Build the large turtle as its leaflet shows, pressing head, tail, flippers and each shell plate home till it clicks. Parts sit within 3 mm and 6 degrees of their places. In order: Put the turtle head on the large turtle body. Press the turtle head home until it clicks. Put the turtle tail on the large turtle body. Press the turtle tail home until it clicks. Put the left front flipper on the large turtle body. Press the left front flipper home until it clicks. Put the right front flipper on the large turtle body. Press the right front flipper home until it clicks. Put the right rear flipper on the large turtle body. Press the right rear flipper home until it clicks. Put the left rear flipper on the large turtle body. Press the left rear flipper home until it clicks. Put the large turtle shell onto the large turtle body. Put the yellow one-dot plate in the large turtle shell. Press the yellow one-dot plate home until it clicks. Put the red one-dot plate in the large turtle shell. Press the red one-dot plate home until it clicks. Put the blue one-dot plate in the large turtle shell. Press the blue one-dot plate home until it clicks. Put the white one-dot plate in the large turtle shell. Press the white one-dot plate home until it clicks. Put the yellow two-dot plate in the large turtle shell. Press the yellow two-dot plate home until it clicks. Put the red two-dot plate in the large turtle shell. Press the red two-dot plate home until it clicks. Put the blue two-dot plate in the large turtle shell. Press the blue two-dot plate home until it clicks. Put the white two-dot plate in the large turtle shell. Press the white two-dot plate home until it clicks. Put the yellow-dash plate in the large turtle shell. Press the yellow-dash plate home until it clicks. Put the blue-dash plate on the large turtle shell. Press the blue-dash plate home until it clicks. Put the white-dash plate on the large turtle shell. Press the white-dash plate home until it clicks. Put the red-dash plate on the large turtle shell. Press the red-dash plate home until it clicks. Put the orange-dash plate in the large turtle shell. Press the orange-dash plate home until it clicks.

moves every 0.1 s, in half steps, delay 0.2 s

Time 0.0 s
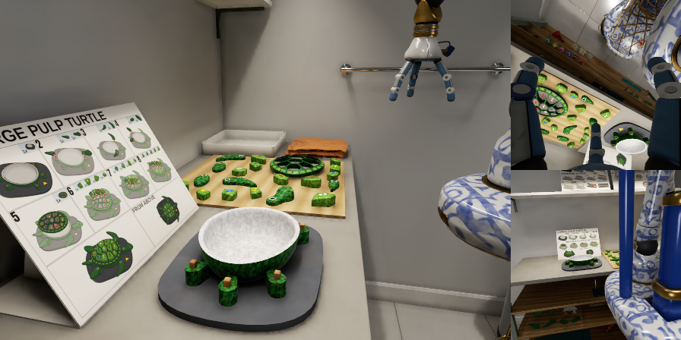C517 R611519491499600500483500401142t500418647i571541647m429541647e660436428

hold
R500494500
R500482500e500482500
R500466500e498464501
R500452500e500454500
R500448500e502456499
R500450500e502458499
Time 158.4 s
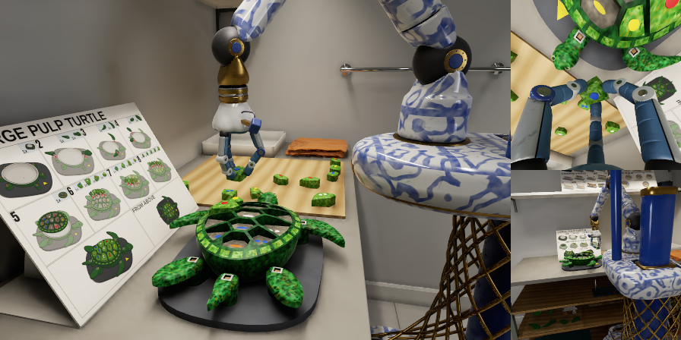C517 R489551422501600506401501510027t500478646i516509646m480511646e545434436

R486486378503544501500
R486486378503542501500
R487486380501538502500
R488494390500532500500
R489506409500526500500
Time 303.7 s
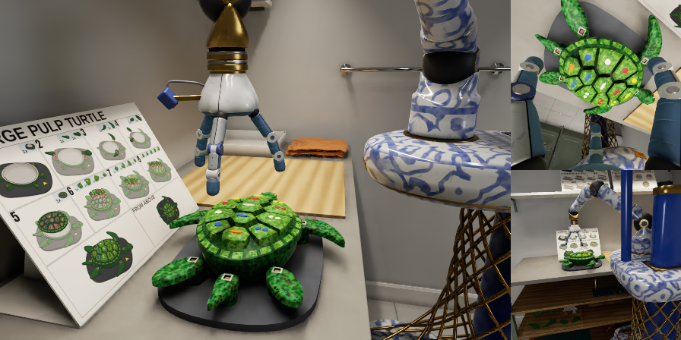C517 R491537382500600500523500597142t500417647i571541646m429541646e564445404

hold
hold
hold
hold
hold
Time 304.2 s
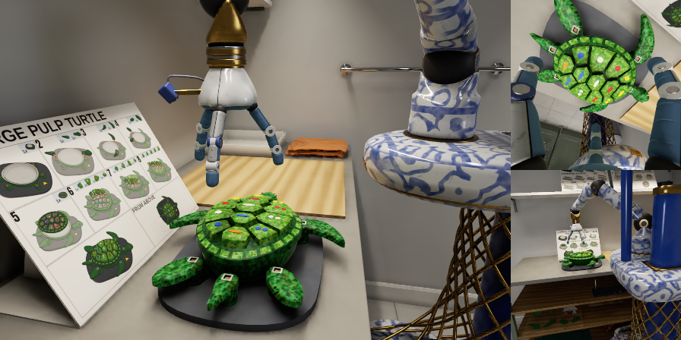C517 R490536385500600500523500597142t500417647i571541646m429541646e564445405

R500500500
hold
hold
hold
hold
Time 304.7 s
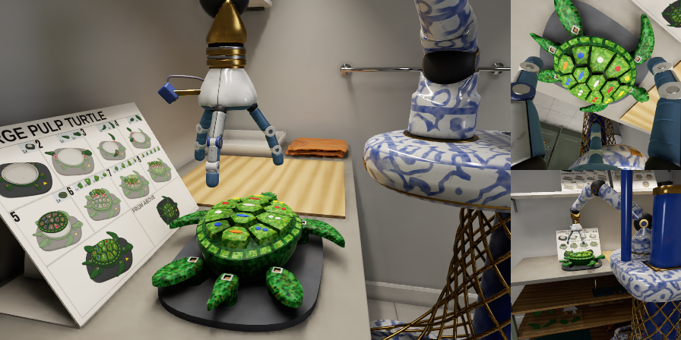C517 R490536384500600500523500597142t500417647i571541646m429541646e564445405

done
